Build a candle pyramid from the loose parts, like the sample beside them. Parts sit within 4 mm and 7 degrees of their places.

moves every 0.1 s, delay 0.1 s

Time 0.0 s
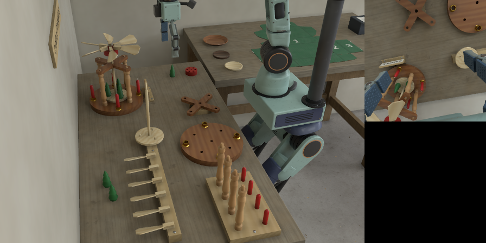C535 R486650584500600500527500404138e573571592

hold
B499501500
B498505500
B496511500
B493517500
B491521500
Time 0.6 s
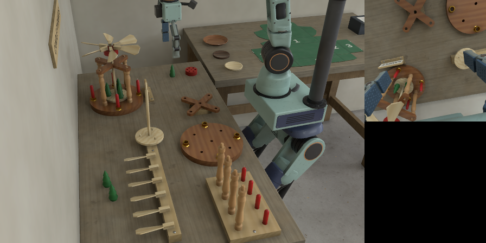C535 R487650583500600500527500404138e575571590

B489526500
B488529500
B487532500
B486534500
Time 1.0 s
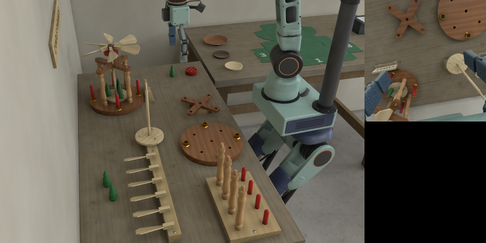C535 R495650573500600500527500404138e582571581

B485535500
B485536500
B485535500
B486534499
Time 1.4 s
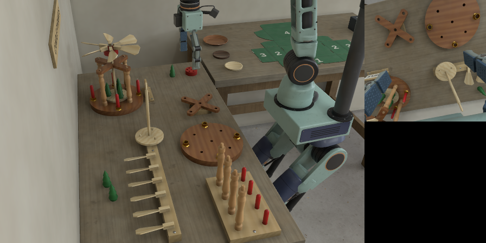C535 R505650560500600500527500404138e592571568

B487533499
B488531500
B489527500
B490523500
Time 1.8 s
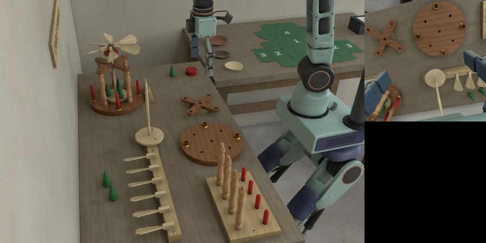C535 R515650548500600500527500404138e602571555

B492518500
B494513500
B497508500
hold
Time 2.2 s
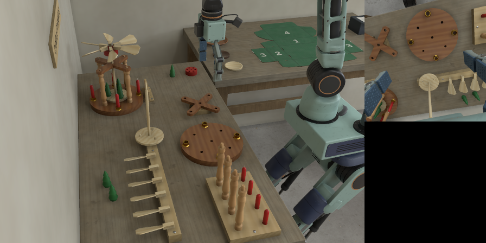C535 R521650541500600500527500404138e608571548

hold
hold
hold
R501501498500500500460
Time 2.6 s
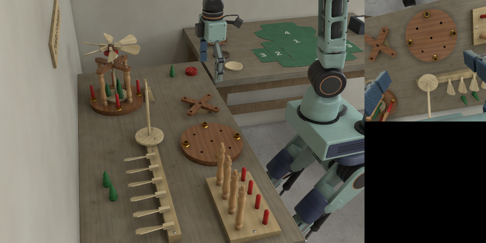C535 R521650540500600500527500404138e608571548

R504507491500500500460
R508515481500500500460
R513524470500500500460
R517531461500500500460
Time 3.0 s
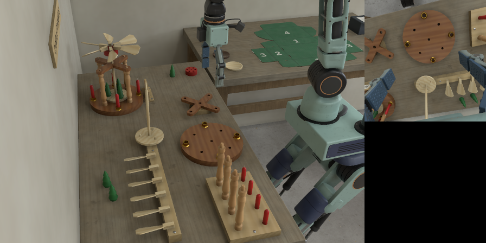C535 R523654535500600500527500404112e609571547

R519534456500500500460
R519535455500500500460
R520536454499500500460
R520537454
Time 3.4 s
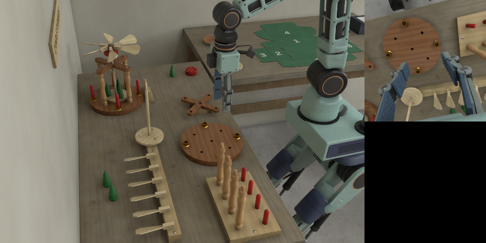C535 R531667518500600501527501404062e609571545

R520536455
R520536455
R519535455
R518533458
